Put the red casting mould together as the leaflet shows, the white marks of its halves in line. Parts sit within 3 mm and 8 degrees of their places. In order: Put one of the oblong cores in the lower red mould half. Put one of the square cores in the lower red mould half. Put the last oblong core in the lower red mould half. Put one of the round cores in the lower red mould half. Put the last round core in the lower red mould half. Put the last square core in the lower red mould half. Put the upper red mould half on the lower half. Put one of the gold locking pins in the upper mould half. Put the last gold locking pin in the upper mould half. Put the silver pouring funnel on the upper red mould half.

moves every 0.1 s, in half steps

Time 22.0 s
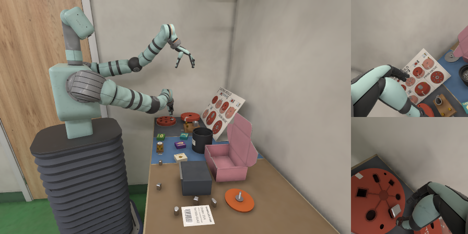C520 R494604543517599498512500599022t512516605i513563606m505537562e470557450 L515513498500600500401500484081t513510603i518411604m503410605e438512521

R494494497498468485500
R495492496500468484500
R496494498500470484500
R496494498502470483500
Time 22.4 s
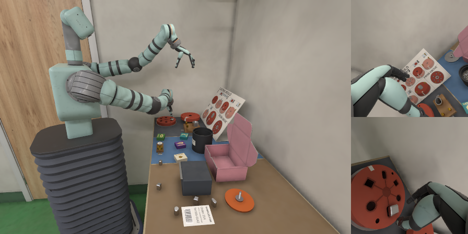C520 R494604543529596503488500599022t512515605i513563606m505537562e471557448 L515513498500600500401500484081t513510603i518411604m503410605e438512521

R495494496503468485500
R495494496505468484500
R497494495505468484500
R497494495506468485500
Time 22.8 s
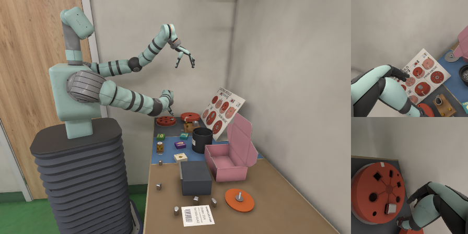C520 R494603543539591515463500593022t512515605i513563606m505537562e473558445 L515513498500600500401500484081t513510603i518411604m503410605e438512521

R495494496507468484500
R496494498507468484500
R498494497508468486500
R497494495509468488500
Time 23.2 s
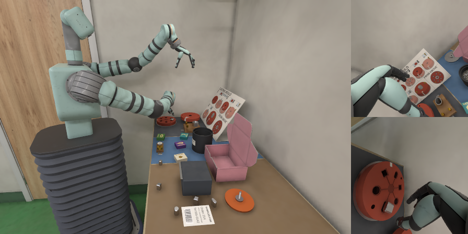C520 R494602543543585531442500581022t512515605i513563606m505537562e475560442 L515513498500600500401500484081t513510603i518411604m503410605e438512521

R497494495511468487500
R500494496511468487500
R500494496512468489500
R497494495512470489500
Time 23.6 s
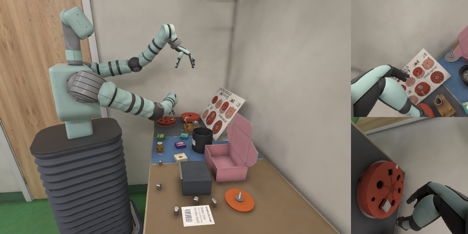C520 R494601543541577549424500564022t512515605i513563606m505537562e475562439 L515513498500600500401500484081t513510603i518411604m503410605e438512521

R497496495511474491500
R498496497509478492500
R499496498508482493500
R499496498505488497500
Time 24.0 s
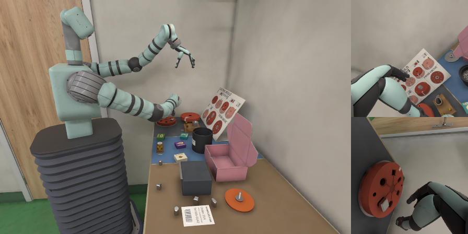C520 R494601543536572560414500552022t512515605i513563606m505537562e474563438 L515513498500600500401500484081t513510603i518411604m503410605e438512521

R498494497503492498500
hold
R497496499502498499500
hold
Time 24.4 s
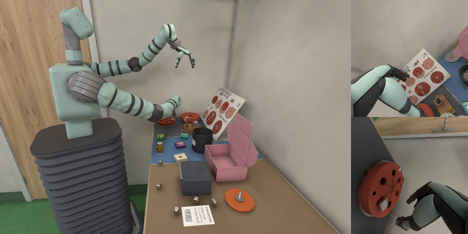C520 R494600543534570562413500549022t512515605i513563606m505537562e474564439 L515513498500600500401500484081t513510603i518411604m503410605e438512521

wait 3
R498496497
hold
R498498497
hold
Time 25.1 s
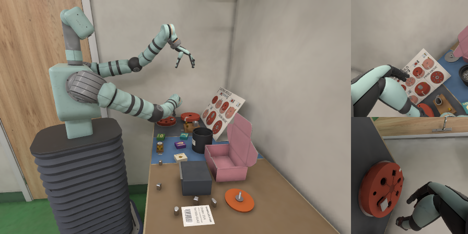C520 R494601543534570562413500549022t512515605i513563606m505537562e474564438 L515513498500600500401500484081t513510603i518411604m503410605e438512521

hold
R497502499
R495510498
R495520498497500499500
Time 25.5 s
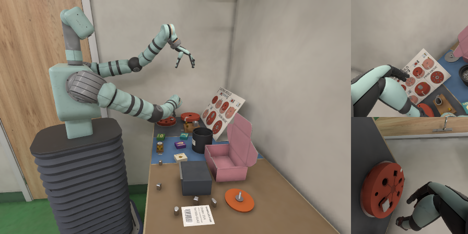C520 R494602543534570562413500549022t512515605i513563606m505537562e474565438 L515513498500600500401500484081t513510603i518411604m503410605e438512521

R497528499
R497532499
R497532499
R496528498
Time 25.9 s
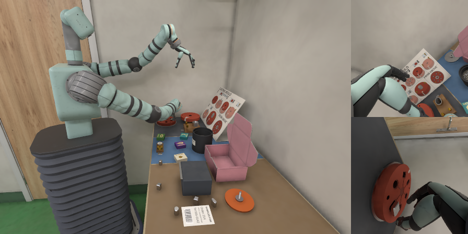C520 R494609543534571561413500549022t512515605i513563606m505537562e471566441 L515513498500600500401500484081t513510603i518411604m503410605e438512521

R496524498
R496516498
R497508499
hold
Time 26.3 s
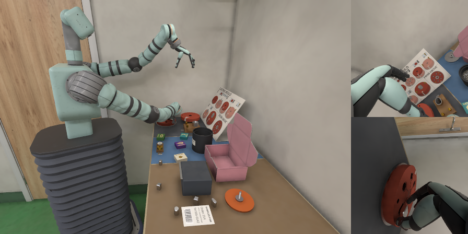C520 R494614543535571561413500549022t512515605i513563606m505537562e469567442 L515513498500600500401500484081t513510603i518411604m503410605e438512521

hold
Rt500504500i500495500
Rt500507500i500493500
R496496498
Rt500506500i500492500
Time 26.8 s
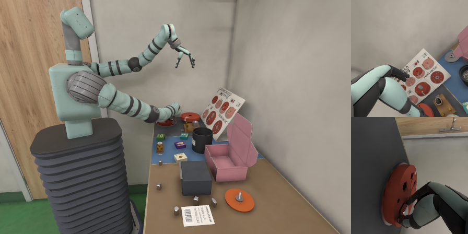C520 R494614543535571561413500549014t512521605i513558606m505537562e469567442 L515513498500600500401500484081t513510603i518411604m503410605e438512521

Rt500505500i500492500
Rt500505500i501492500
Rt501502499i501495498
Rt501508497i502490496m500500499
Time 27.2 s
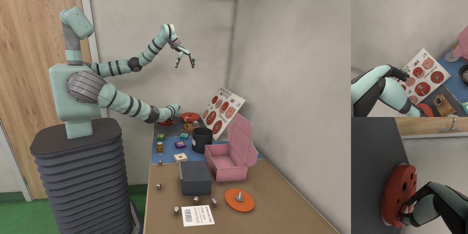C520 R494614543535571561413500549010t512523605i513554607m505537562e469567442 L515513498500600500401500484081t513510603i518411604m503410605e438512521

Rt501514495i502485494m500500497
Rt502517495i503484495
Rm500500497
Rt501511497i502489497m500500497
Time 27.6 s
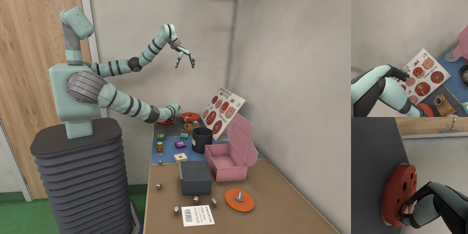C520 R494614543535571561413500549009t513523604i514552606m505537559e469567442 L515513498500600500401500484081t513510603i518411604m503410605e438512521

Rt501512497
Rt501513496i501487495m500500497
hold
Rm500500498
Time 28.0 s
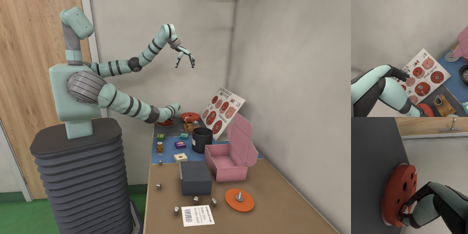C520 R494614542535571561413500549009t513523604i513552605m505537556e469567442 L515513498500600500401500484081t513510603i518411604m503410605e438512521

R497492499t501511497i501490497m500500498
R497488499t501508498i501493498m500500498
R498482497
R498480497
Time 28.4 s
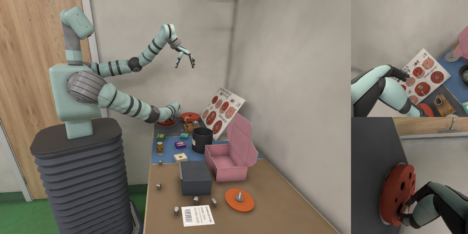C520 R494613543535571561413500549010t513523604i513553606m506537554e470567441 L515513498500600500401500484081t513510603i518411604m503410605e438512521

R497476499
R497476499
R496484498
hold
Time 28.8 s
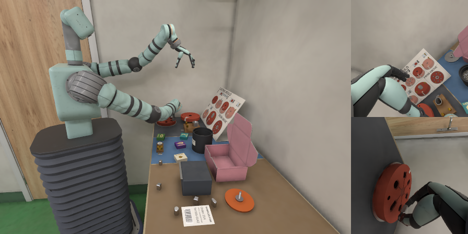C520 R494609542535571561413501549010t513523604i513553606m506537554e471566440 L515513498500600500401500484081t513510603i518411604m503410605e438512521

hold
hold
R497486499
R497478499500502500500
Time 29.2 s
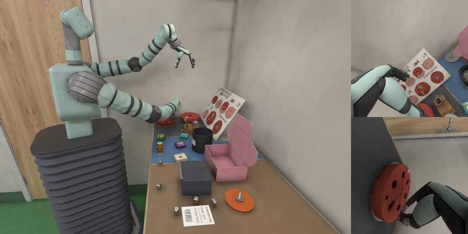C520 R494607543535571561413500549010t513523604i513553606m506537554e471566440 L515513498500600500401500484081t513510603i518411604m503410605e438512521

R497478499497506502500
R497482499495512503500e512486498
R497484499493518504500
R496486500492522507500
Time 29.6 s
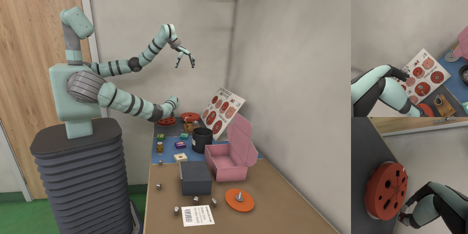C520 R494604542539575554419500558010t513523604i513553606m506537554e474564439 L515513498500600500401500484081t513510603i518411604m503410605e437512521

R496490500491526508500
R497490502491526508500
R497490502492526509500
R497490502490526510500
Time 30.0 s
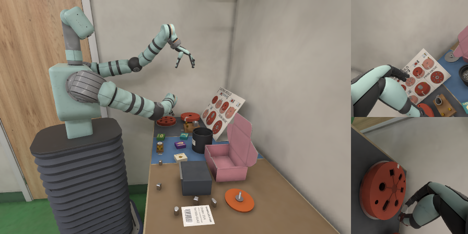C520 R494603543543581540432500574010t513523604i513553606m506537554e475562439 L515513498500600500401500484081t513510603i518411604m503410605e437512521

R497490502490528510500
R496490500492528509500
R497490499494526510500
R498490501493526513500
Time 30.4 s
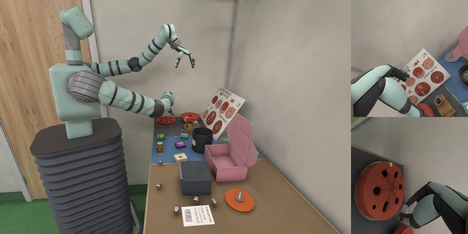C520 R494602543543587525449500586010t513523604i513553606m506537554e476559441 L515513498500600500401500484081t513510603i518411604m503410605e437512521

R498490501493528513500
R498490501494528510500
R498490501495528512500
R498492501495528512500
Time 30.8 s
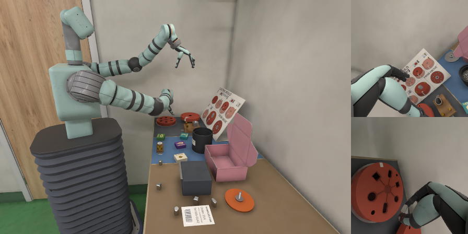C520 R494601543538591512469500595010t513523604i513553606m506537554e475557444 L515513498500600500401500484081t513510603i518411604m503410605e437512521

R498490501495526512500
R497490499496526514500
R499492498498526513500
R500490500498526513500
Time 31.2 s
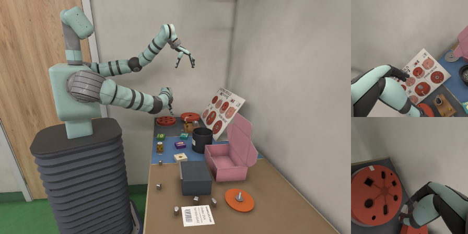C520 R494600543530595503489501599010t513523604i513553606m506537554e473556446 L515513498500600500401500484081t513510603i518411604m503410605e437512521

R498490501500528512500
R499490498501528513500
R499490498501526513500
R499492498501526513500
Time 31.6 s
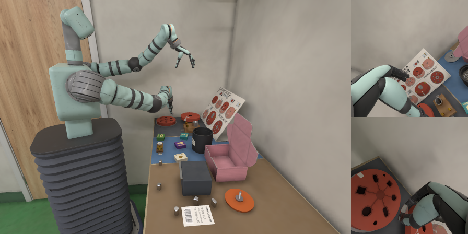C520 R494599543521598498507500600010t513523604i513553606m506537554e472555448 L515513498500600500401500484081t513510603i518411604m503410605e437512521

R499492498502526512500
R499490498502528512500
R499490498502528512500
R499492498504526511500
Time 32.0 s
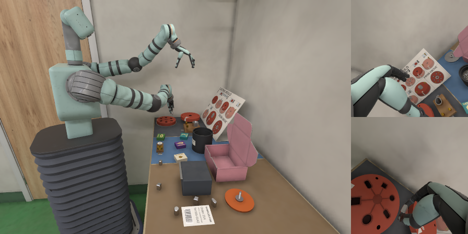C520 R494597543509600496531501595010t513523604i513553606m506537554e471555449 L515513498500600500401500484081t513510603i518411604m503410605e437512521

R501492497504526511500
R500492496504528511500
R500496496507528512500
R500500496507526512500
